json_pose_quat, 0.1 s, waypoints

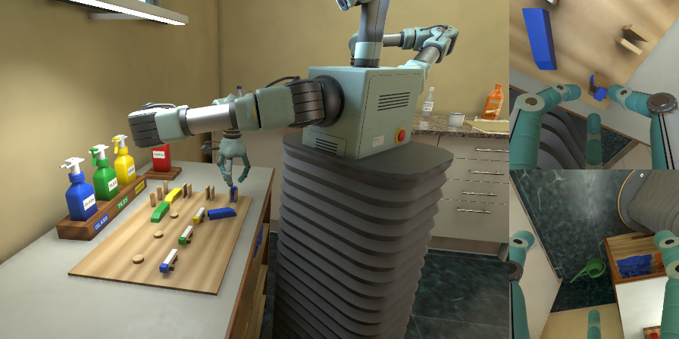R 306 -389 311, 0 0 -100, 0 100 0, 142, tips 0 -82 147, 71 41 147, -71 41 147. L 330 212 96, 0 0 -100, 98 22 0, 38, tips 0 27 146, 23 -13 146, -23 -14 146. Base. Camera -438 737 494, 73 -59 -36, -62 -78 2
{"right": {"position": [0.306, -0.389, 0.311], "rotation": [0.000, -0.001, -1.000, -0.001], "gripper": 0.142, "thumb": [0.000, -0.082, 0.147], "index": [0.071, 0.041, 0.147], "middle": [-0.071, 0.041, 0.147]}, "left": {"position": [0.330, 0.212, 0.096], "rotation": [0.001, 0.625, 0.781, 0.001], "gripper": 0.038, "thumb": [0.000, 0.027, 0.146], "index": [0.023, -0.013, 0.146], "middle": [-0.023, -0.014, 0.146]}, "base": [0.000, 0.000, 0.000]}

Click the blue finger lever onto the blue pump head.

{"left": {"position": [0.330, 0.210, 0.073], "rotation": [-0.003, 0.625, 0.781, 0.002], "thumb": [0.000, 0.028, 0.146], "index": [0.024, -0.013, 0.146], "middle": [-0.024, -0.013, 0.146]}}
